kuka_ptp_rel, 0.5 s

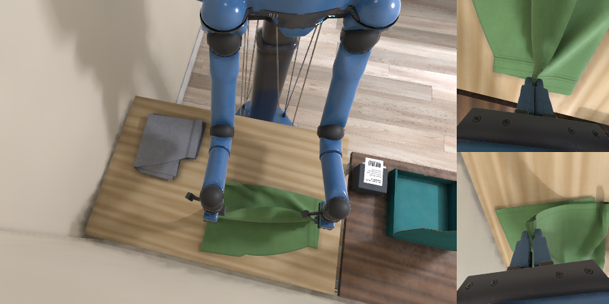R joints 6 27 95 -1 -113 -85, 597 -275 140, 15 -4 -99, -97 20 -16, 10. L joints -7 30 81 1 -106 87, 615 148 87, 7 -2 -100, -98 18 -8, 6. Torso joints 648. Base. Camera 731 -197 1280, -33 -1 -94, 1 100 -2

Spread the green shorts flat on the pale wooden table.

R: PTP_REL {A1 1.03, A2 6.02, A3 -15.57, A4 0.81, A5 5.69, A6 -1.08}
R: GRIP(5.8)
L: PTP_REL {A1 -0.30, A2 3.98, A3 -9.46, A4 -0.46, A5 3.79, A6 0.81}
L: GRIP(4.1)
